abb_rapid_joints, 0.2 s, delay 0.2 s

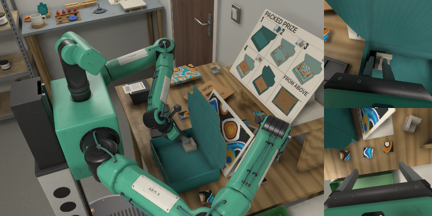R joints 96 64 -85 98 104 -93 -54, 577 -370 175, 1 22 -98, 100 0 1, 110. L joints 97 8 -109 129 50 -94 125, 440 -25 55, 64 0 -77, -1 -100 -1, 23. Torso joints 550. Base. Camera 77 -969 1020, 21 76 -62, 94 -33 -7
T_ROB_R: MoveAbsJ [96.1,64.5,-84.5,98.5,104.1,-92.6,-54.2], vmax, fine, tool0;
T_ROB_R: g_MoveTo 110.0;
T_ROB_L: MoveAbsJ [97.1,8.0,-108.9,129.4,50.3,-94.5,125.0], vmax, fine, tool0;
T_ROB_L: g_MoveTo 22.8;
Set_torso [550.2];
Set_base [0.0,0.0,0.0];

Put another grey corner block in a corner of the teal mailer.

T_ROB_R: MoveAbsJ [96.1,64.5,-84.5,98.4,104.1,-92.6,-54.3], vmax, fine, tool0;
T_ROB_L: MoveAbsJ [97.9,4.6,-106.5,126.3,53.1,-95.1,124.4], vmax, fine, tool0;
Set_base [-0.1,0.0,0.0];
